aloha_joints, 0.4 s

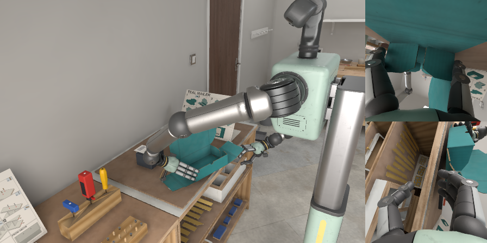R joints 36 62 -123 96 46 14 51, 363 -213 831, 59 71 -39, 26 30 92, 50, tips 0 -35 145, 23 33 147, 0 32 147, -23 33 147. L joints 71 21 -123 47 -27 63 -57, 545 92 868, -33 -74 -59, 94 -34 -10, 126, tips 0 70 148, 23 -86 141, 0 -91 138, -23 -102 130. Torso joints 868. Base. Camera -132 1039 1654, 54 -74 -40, -82 -57 -3
[1.237, 0.367, -2.152, 0.819, -0.463, 1.099, -0.991, 1.00, 0.000, 0.070, 0.148, 0.023, -0.086, 0.141, 0.000, -0.091, 0.138, -0.023, -0.102, 0.130, 0.637, 1.080, -2.141, 1.681, 0.804, 0.238, 0.883, 0.40, 0.000, -0.035, 0.145, 0.023, 0.033, 0.147, 0.000, 0.032, 0.147, -0.023, 0.033, 0.147, 0.868, 0.000, 0.000, 0.000]

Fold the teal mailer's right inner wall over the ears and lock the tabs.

[1.236, 0.363, -2.154, 0.816, -0.466, 1.102, -0.988, 0.95, 0.000, 0.060, 0.151, 0.023, -0.086, 0.142, -0.001, -0.077, 0.145, -0.023, -0.102, 0.129, 0.852, 1.244, -2.088, 1.977, 0.409, 0.059, 0.777, 0.40, 0.000, -0.035, 0.145, 0.023, 0.033, 0.147, 0.000, 0.033, 0.147, -0.023, 0.034, 0.147, 0.868, 0.000, 0.000, 0.000]
